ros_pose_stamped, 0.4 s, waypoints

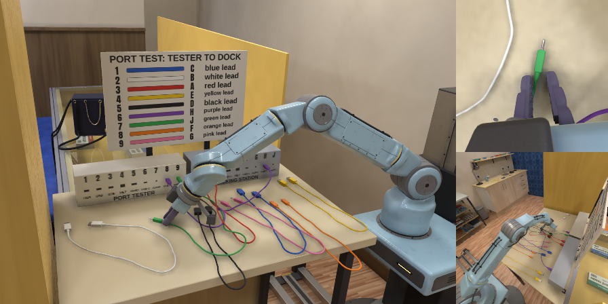R 803 -147 15, 53 -22 -82, -38 -92 0, 18. Base. Camera 1055 758 599, -39 -84 -38, -91 41 5
pose: {position: {x: 0.8033, y: -0.1469, z: 0.0148}, orientation: {x: 0.935, y: -0.186, z: 0.296, w: 0.060}}
gripper: {position: 0.0180}
base: {forward: 0.0000, left: 0.0000, turn_left: 0.000}

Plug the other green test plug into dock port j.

pose: {position: {x: 0.8026, y: -0.1448, z: 0.0178}, orientation: {x: 0.935, y: -0.186, z: 0.296, w: 0.060}}
base: {forward: 0.0000, left: 0.0001, turn_left: 0.000}
